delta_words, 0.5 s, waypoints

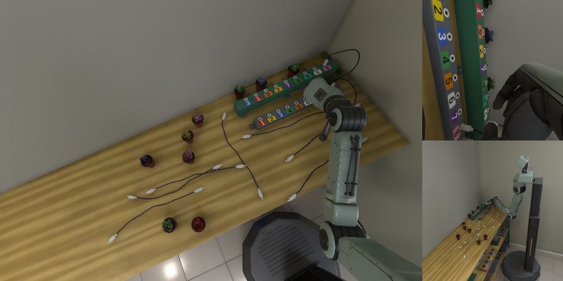R 352 711 461, 55 68 49, -67 -1 74, 14, tips 22 33 129, 23 79 130, 8 52 89, -13 49 80. Base. Camera 840, -10 92 37, 99 11 0

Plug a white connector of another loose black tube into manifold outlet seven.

R left 48 down 17 near 109 tipnear 21 cw 3 tipleft 25 open 1t499499500i500500500m500500500r500500500 B500500500
